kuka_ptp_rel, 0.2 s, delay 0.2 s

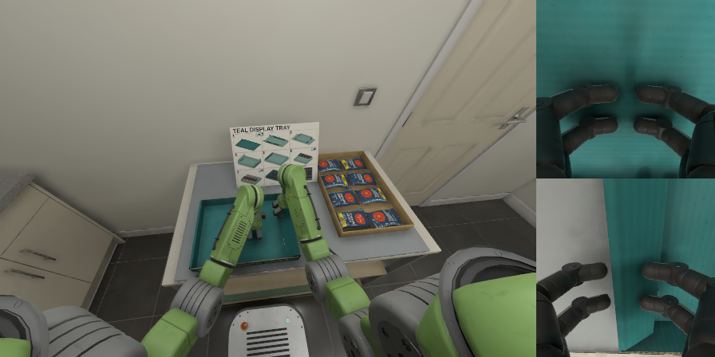R joints -10 -3 40 76 115 150 37, 491 -133 44, 1 -4 -100, -1 100 -4, 31, tips 19 -24 131, 18 23 129, -18 21 128, -18 -24 131. L joints -26 -14 57 60 134 129 -19, 446 20 6, 1 0 -100, 100 2 1, 16, tips 19 17 128, 18 -15 127, -18 -15 127, -18 16 128. Torso joints 748. Base. Camera 105 -7 742, 65 -6 -76, -9 -100 0

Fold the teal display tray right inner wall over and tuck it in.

R: PTP_REL {A1 -0.91, A2 0.33, A3 -0.58, A4 -0.51, A5 -1.02, A6 -0.74, A7 0.90}
R: GRIP(33.4)
R: SET_middle({middle_x 0.0, middle_y 0.5, middle_z 0.9})
L: GRIP(23.1)
